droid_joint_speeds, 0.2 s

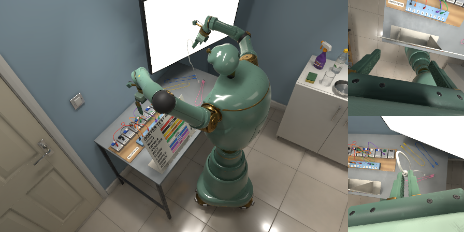R joints 75 63 -37 121 122 -122 75, 457 -299 499, 52 15 -84, 29 -96 1, 10. L joints -9 145 20 113 164 -84 55, 378 287 500, 0 0 -100, 0 -100 0, 110. Torso joints 415. Base. Camera -343 887 1487, 43 -47 -77, -81 -58 -10

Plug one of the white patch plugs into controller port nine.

[-0.28, -0.48, -0.22, 0.17, -0.60, 0.03, 0.37, 1.00, -0.01, 0.00, 0.00, 0.01, -0.02, 0.02, 0.00, 0.00, 0.005, 0.000, 0.000, 0.00]
